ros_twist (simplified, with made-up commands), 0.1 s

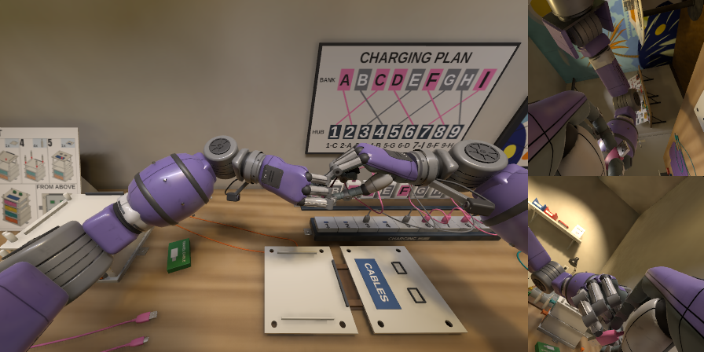R 489 -130 225, 9 72 -68, 9 68 73, 12, tips 15 28 125, 16 66 126, 6 44 74, -10 40 66. L 487 -126 214, 21 -92 -33, 91 31 -27, 4, tips 17 -34 106, 19 -61 107, 6 -44 64, -10 -43 57. Base. Head 0 33. Camera 200 0 441, 84 0 -54, 0 -100 0

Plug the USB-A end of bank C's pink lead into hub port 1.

right_twist: {linear: {x: 0.000, y: 0.000, z: 0.000}, angular: {x: 0.00, y: 0.00, z: 0.00}}
right_gripper: {position: 0.012}
right_thumb: {thumb_x: 0.000, thumb_y: 0.000, thumb_z: 0.000}
right_index: {index_x: 0.000, index_y: 0.000, index_z: 0.000}
right_middle: {middle_x: 0.000, middle_y: 0.000, middle_z: 0.000}
right_ring: {ring_x: 0.000, ring_y: 0.000, ring_z: 0.000}
left_twist: {linear: {x: 0.000, y: 0.000, z: 0.000}, angular: {x: 0.00, y: 0.00, z: 0.00}}
left_gripper: {position: 0.000}
left_thumb: {thumb_x: 0.000, thumb_y: 0.000, thumb_z: 0.000}
left_index: {index_x: 0.000, index_y: 0.000, index_z: 0.000}
left_middle: {middle_x: 0.000, middle_y: 0.000, middle_z: 0.000}
left_ring: {ring_x: 0.000, ring_y: 0.000, ring_z: 0.000}
cmd_vel: {linear: {x: 0.000, y: 0.000}, angular: {z: 0.00}}
head: {pan: 0.00, tilt: 0.00}
